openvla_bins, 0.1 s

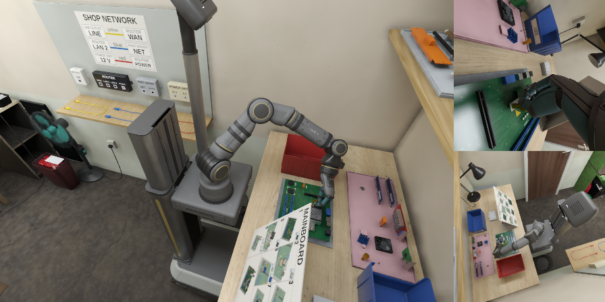R 349 193 896, -36 69 63, 6 69 -72, 0, tips 23 39 100, 21 47 104, 3 50 105. Base. Camera 839, -3 -72 -69

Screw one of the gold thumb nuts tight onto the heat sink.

128 128 128 128 128 128 21 128 128 128 128 128 128 128 129 128 128 128 128
